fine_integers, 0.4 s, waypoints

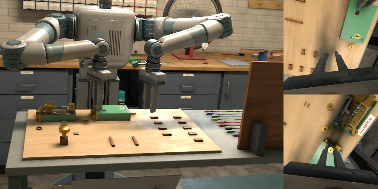R 438 -71 944, 0 0 -100, -92 -39 0, 22. L 512 144 959, 0 0 -100, -93 -36 0, 36. Base. Camera 2021 -291 1481, -93 24 -28, 23 97 7
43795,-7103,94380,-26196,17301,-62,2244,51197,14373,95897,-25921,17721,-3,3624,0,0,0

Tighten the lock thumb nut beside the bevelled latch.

43771,-7044,94300,-27903,14385,-49,3743,51189,14395,95893,-25921,17725,-4,3624,9,-9,-1
